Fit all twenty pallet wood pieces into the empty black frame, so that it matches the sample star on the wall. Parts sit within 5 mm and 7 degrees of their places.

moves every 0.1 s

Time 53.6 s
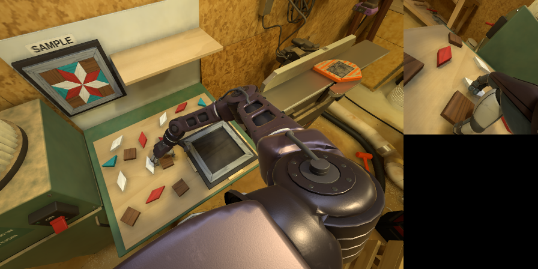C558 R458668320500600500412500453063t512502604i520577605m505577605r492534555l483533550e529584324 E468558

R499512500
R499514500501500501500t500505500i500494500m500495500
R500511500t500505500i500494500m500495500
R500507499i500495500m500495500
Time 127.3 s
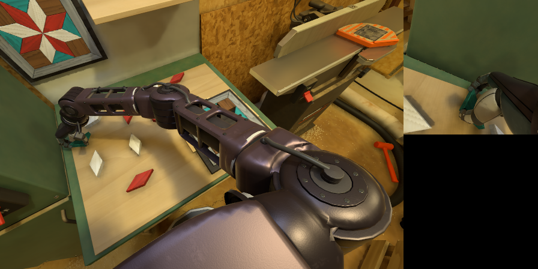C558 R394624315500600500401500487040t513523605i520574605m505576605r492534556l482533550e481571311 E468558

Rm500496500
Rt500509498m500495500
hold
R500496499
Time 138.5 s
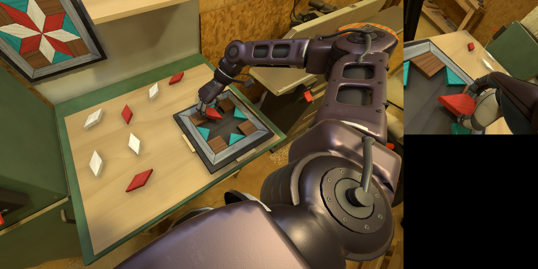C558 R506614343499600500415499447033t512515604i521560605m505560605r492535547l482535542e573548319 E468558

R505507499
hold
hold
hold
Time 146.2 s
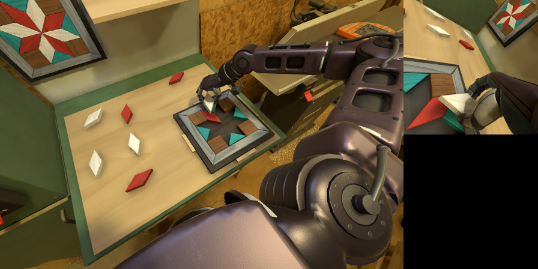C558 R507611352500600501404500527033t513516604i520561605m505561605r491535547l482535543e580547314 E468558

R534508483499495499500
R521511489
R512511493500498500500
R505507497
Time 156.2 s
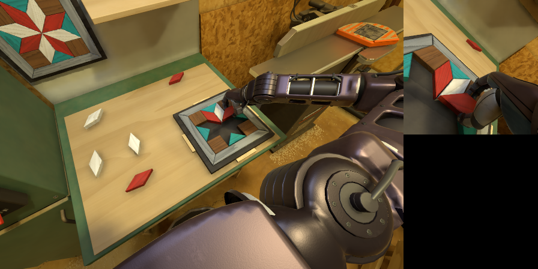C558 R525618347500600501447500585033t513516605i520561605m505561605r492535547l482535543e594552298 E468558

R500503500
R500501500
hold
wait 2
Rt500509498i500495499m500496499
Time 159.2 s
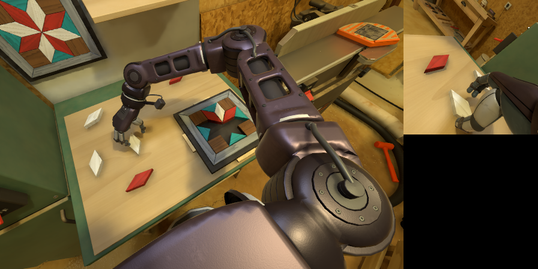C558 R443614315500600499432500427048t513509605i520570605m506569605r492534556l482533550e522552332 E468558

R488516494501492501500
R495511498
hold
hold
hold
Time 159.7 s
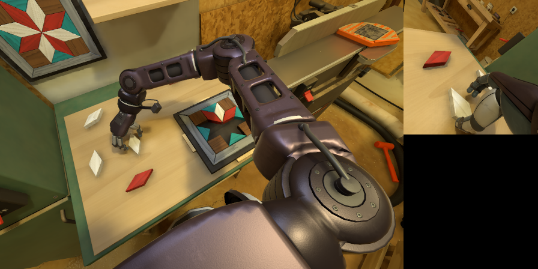C558 R441618315500600500435500424048t513509605i520570605m506569605r492534556l482533550e517556331 E468558

hold
R500505499t500505500i500495500m500495500
R500511500
R500514500t500505500i500495500m500495500
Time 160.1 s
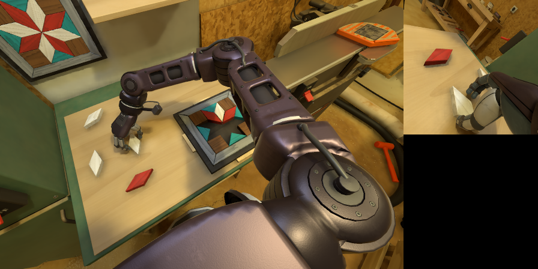C558 R441620315500600500435500424041t513512605i520566605m505566605r492534556l482533550e517557331 E468558

R500511499t500504500i500495500m500495500
R500506499t500504500i500495500m500495500
R500503499t500501500i500495500m500495500
Rt500504499i499499499m500499499
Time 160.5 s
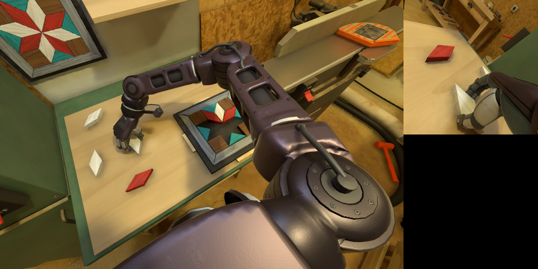C558 R441623315500600500435500424035t513514605i521561605m506561606r492534556l482533550e516559331 E468558

Rt500511498i499497499m500497499r500500498l500500498
Rt501518496i499495499m500494498
Ri499493499r500500497
Rt501517497i499491499m499491498l501500498
Rr499500498
Rr499500498l500500498
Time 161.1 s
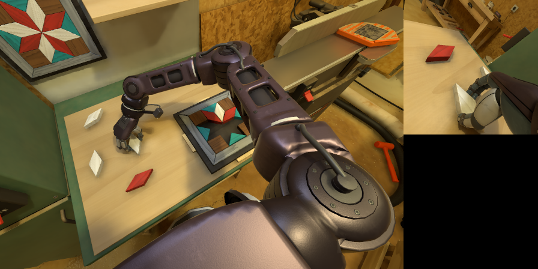C558 R441623315500600500435500424033t513516605i520561605m505561605r492534552l483533547e516559331 E468558

R500499499t501517496r500500498l500500498
R500492499
R500485499r500500498l500500498e502488501
R500480499e500483502
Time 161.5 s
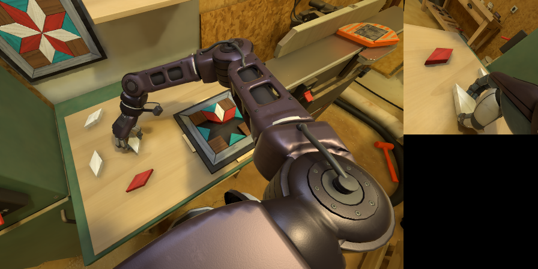C558 R441620315500600500435500424033t513516604i520562605m505561605r492534550l482533545e517558331 E468558

R500479499e502485502
R502481499500502499500r500501498l500501499
R507483501500505499500
R517487503500511500500
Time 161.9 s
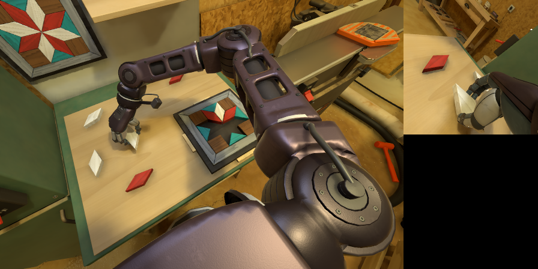C558 R442613315500600500433500426033t513516604i520562605m505561605r492535548l482534544e519551332 E468558

R529491506500517500500
R544495511501526500500
R555498514500533499500e566480496
R560499514500537500500e572479489
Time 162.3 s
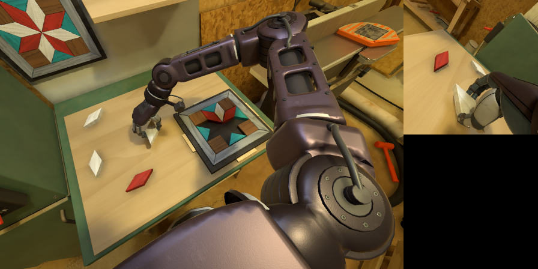C558 R460611320501600500410501456033t513516604i520562605m505561605r492535548l482534543e539546332 E468558

R562499513500538500500e572483482
R561500513500538500500
R560499513499538500500
R560499514499538499500
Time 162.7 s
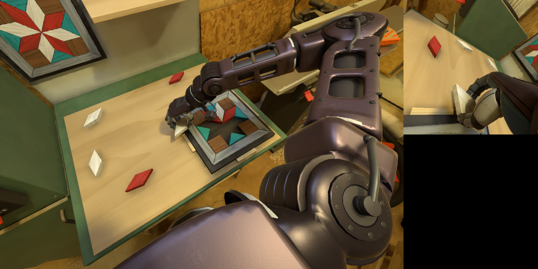C558 R484610326499600500400499506033t513516604i520562605m505561605r492535548l482534543e566542323 E468558

R561499515500538499500
R562500516500539499500
R562500516500539499500
R561500516500538498500
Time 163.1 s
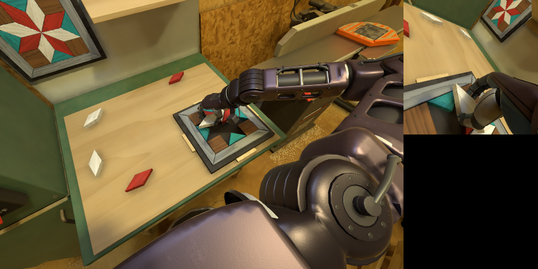C558 R508610332499600500416499555033t513516604i520562605m505561605r492535548l482534543e589550305 E468558

R560501516500537498500
R551504513500531498500
R539508510500524499500
R524510507500515499500
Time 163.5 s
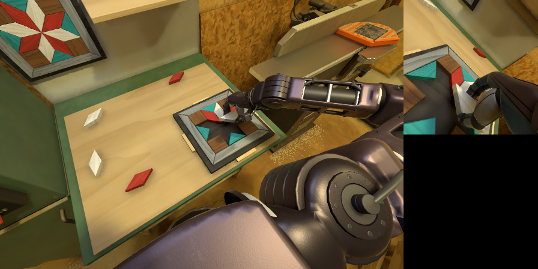C558 R526612337499600500443500582033t513516604i520562605m505561605r492535548l482534543e599554289 E468558

R513511504500508499500
R505507502
R501503500500501499500
hold
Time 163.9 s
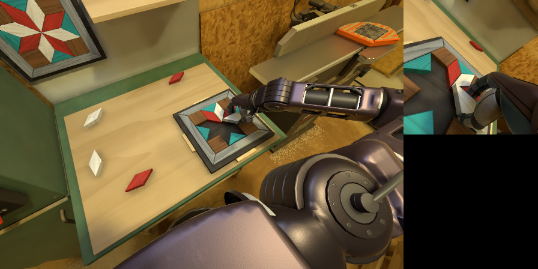C558 R529614337500600500447500585033t513516604i520562605m505561605r492535548l482534543e600554288 E468558

hold
R499500500
hold
hold
R499500501
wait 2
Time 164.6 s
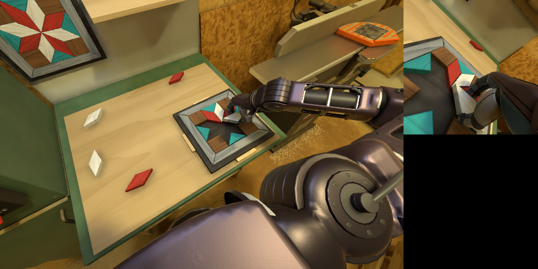C558 R529614338500600500447500585033t513516604i520562605m505561605r492535548l482534543e599554288 E468558

Rt500516496r500501499l500501499
hold
hold
R499502500501500500500
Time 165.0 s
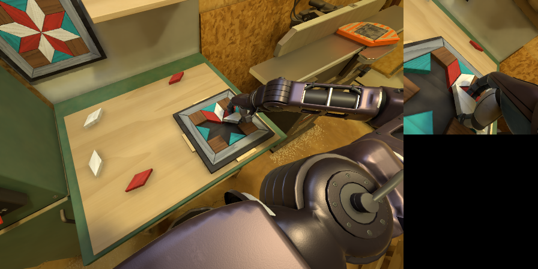C558 R529615338500600500447500585033t512516604i520561605m505561605r492536547l482535542e599554288 E468558

R499504501
R499505500
R499504500e498496503
R499504500e500495502
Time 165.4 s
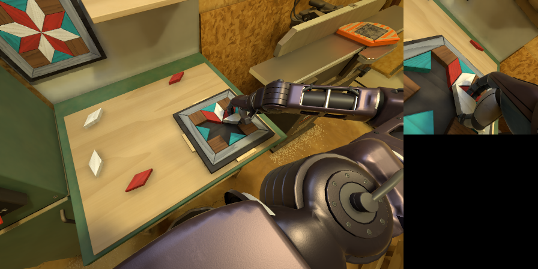C558 R528616338500600500447500585033t512516604i520561605m505561605r492536547l482535542e599554289 E468558

R499504500e499495503
R499504500
R499503500
hold
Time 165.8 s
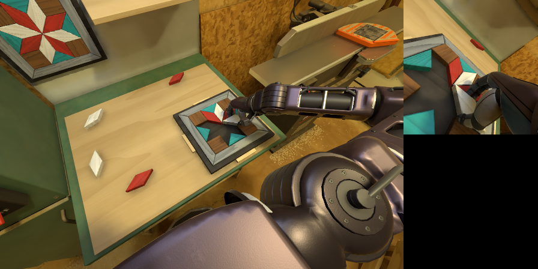C558 R528619338500600500447500585033t512516604i520561605m505561605r492536547l482535542e599553290 E468558

R500501499
hold
hold
hold
R500500500t501508499i500496499m500496499
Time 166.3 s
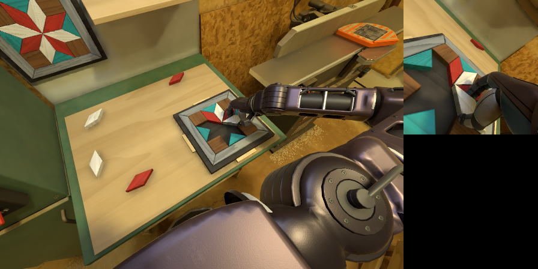C558 R529619338500600501447499585033t512516604i520561605m505561605r492536547l482535542e599554290 E468558

R500499500t500499500i500499500m500499500
R500498500t500498500i500502500m500502500
R499495500t500496500i500504500m500504500
R499491500t500494500i500508500m500508500r500500501l500500501
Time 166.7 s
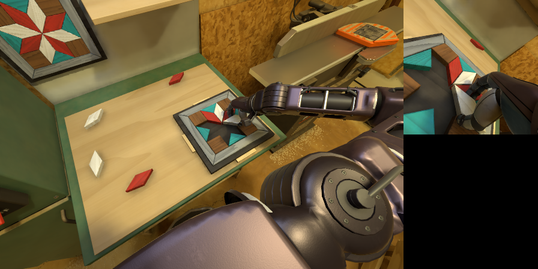C558 R529618338500600500447500585037t512513604i520563606m505563606r492536547l482535542e599553289 E468558

R498488500t500495500r500499505l501498504
R496487502t500498500i500503500r500499504l500499503
R493488505m500501500l500499505
R486491514500501500500r500500502
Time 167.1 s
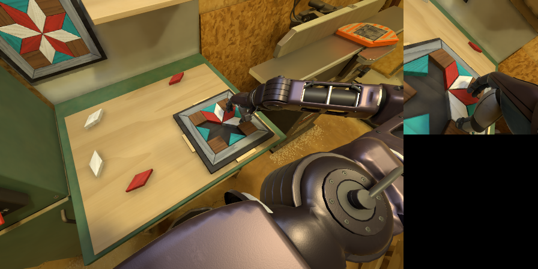C558 R528613339500600501447500585048t512509604i520569606m505570606r492535551l482534546e599553290 E468558

R477494524l501499503
R466497537r500500502l500500501
R457499546500501500500l500500501
R452500551500502500500r500500502l500500501
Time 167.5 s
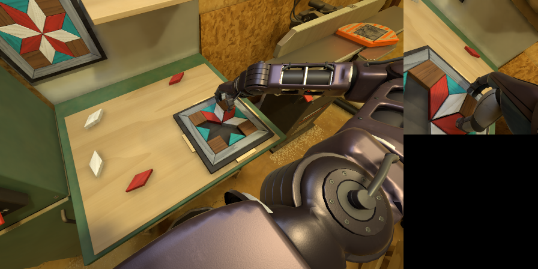C558 R516612352500600500448500585048t512509604i520569606m505570606r492534553l482533549e588550306 E468558

R451500553e445488549
R451499552501502500500e443490543
R452499552r500499501e441492537
R452499552501502500500e439497531
